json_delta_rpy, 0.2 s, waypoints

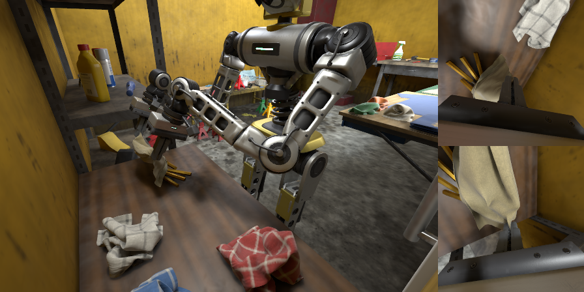R 481 -229 966, 49 -6 -87, 87 7 49, 3. L 474 -35 967, 47 -14 -87, 88 10 46, 3. Base. Camera 590 516 1269, -46 -76 -46, -85 52 -2

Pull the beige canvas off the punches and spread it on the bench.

{"right": {"position": {"x": 7.7, "y": 1.6, "z": 13.4}, "rotation": {"roll": 0.0, "pitch": -1.9, "yaw": 0.0}, "grip": 0.01}, "left": {"position": {"x": 7.4, "y": 1.3, "z": 12.4}, "rotation": {"roll": 0.0, "pitch": -1.5, "yaw": 0.2}, "grip": 0.01}}
